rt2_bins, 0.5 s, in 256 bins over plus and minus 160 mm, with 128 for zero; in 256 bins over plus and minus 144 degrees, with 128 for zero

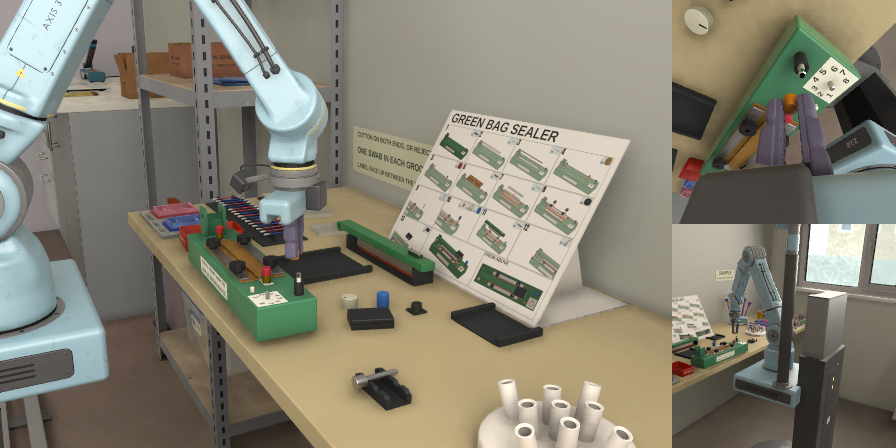R 444 -145 121, 1 0 -100, -70 -72 -1, 11. Base. Camera 79 -977 417, 44 85 -28, 89 -46 0

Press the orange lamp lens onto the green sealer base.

0 88 144 101 128 128 127 255 128 128 128
